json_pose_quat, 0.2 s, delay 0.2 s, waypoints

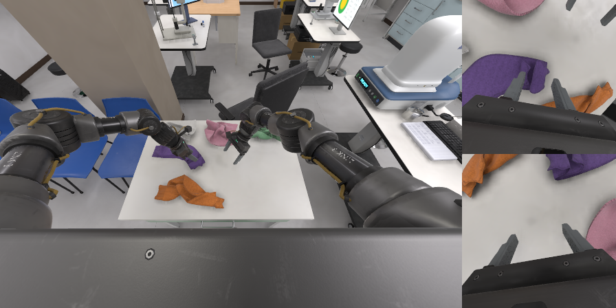R 552 1 850, -28 45 -85, 85 53 0, 88. L 535 195 882, 9 -36 -93, -84 -53 13, 52. Base. Camera 120 0 1553, 53 0 -85, 0 -100 0
{"right": {"position": [0.552, 0.001, 0.850], "rotation": [0.240, -0.466, -0.841, -0.133], "gripper": 0.088}, "left": {"position": [0.535, 0.195, 0.882], "rotation": [0.141, 0.864, -0.466, 0.126], "gripper": 0.052}, "base": [0.000, 0.000, 0.000]}

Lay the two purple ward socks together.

{"right": {"position": [0.552, 0.000, 0.849], "rotation": [0.238, -0.466, -0.842, -0.132]}, "left": {"position": [0.515, 0.185, 0.867], "rotation": [0.013, 0.851, -0.488, 0.193]}, "base": [0.001, 0.000, -0.001]}
